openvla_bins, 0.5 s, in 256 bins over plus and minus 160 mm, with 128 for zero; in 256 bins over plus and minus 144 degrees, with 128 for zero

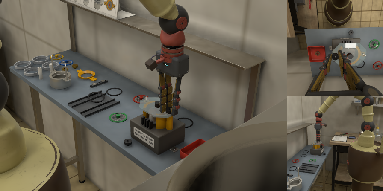R 82 35 1191, 0 88 48, -67 -36 65, 24. Camera 748, 0 -88 -48

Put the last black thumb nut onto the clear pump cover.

128 125 126 128 128 128 67
